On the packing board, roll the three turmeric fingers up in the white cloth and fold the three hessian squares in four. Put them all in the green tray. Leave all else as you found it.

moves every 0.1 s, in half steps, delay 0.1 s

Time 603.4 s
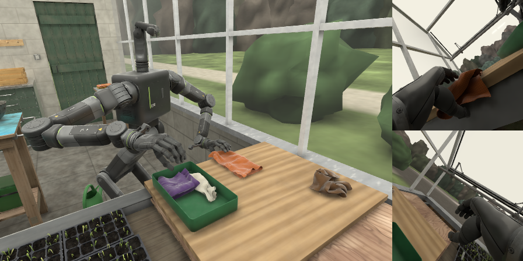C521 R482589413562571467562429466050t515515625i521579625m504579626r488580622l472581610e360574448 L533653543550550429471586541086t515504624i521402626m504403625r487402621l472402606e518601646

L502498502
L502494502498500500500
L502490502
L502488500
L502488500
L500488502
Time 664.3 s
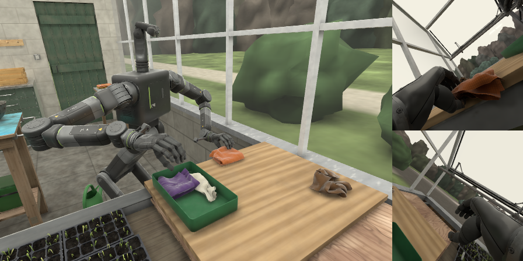C521 R482589413562571467562429466050t515515625i521579625m504579626r488580622l472581610e360574448 L540648551546553429471585544028t515477624i521432626m504436626r488433622l473427610e512597658

L501504504t500495500i500506500m500506500r500506500l500504500
L499504504t500495500i500506500m500506500r500506500l500505500
L499504504t500495500i500506500m500506500r500506500l500505500
L500504502t500495500i500506500m500506500r500506500l500506500
L500504502t500495500i500507500m500506500r500506500l500506500
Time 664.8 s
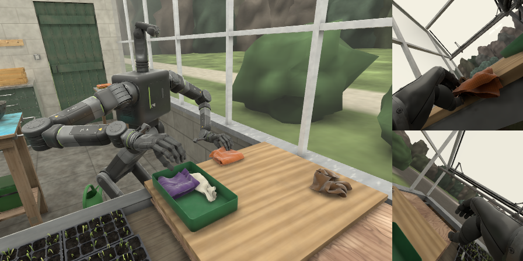C521 R482589413562571467562429466050t515515625i521579625m504579626r488580622l472581610e360574448 L539649552546553429471585544012t515471625i521441626m504446626r488442622l472434610e511597658

L498504502t500495500i500507499m500506499r500506500l500506500
L498504502t500495500i500507499m500505499r500506499l500506500
L501502504t500494500i500506499r500506499l500506500
L501502504t500493499i500506498l500506500
Lt500495499i500503499l500507500
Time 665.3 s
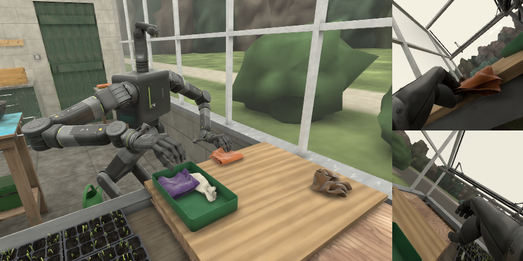C521 R482589413562571467562429466050t515515625i521579625m504579626r488580622l472581610e360574448 L539650552546553429471585544002t515467626i521449626m504451626r487451622l472444610e511597658

Lt500491497i499505498m500504498l501506499
Lt501486496i499507498m501505498
Lt501484495i499509497m501506497
Ll500501500
hold
